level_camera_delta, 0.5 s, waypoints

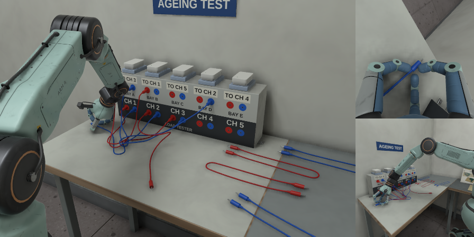R -357 535 1086, -51 79 35, 18 -31 93, 18, tips 0 -18 131, 14 8 131, -15 8 131. Base. Camera 546, -1 43 90, 100 3 0

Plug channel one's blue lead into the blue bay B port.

R500510500500500500497t500504501i496498502m502498502 B500500500
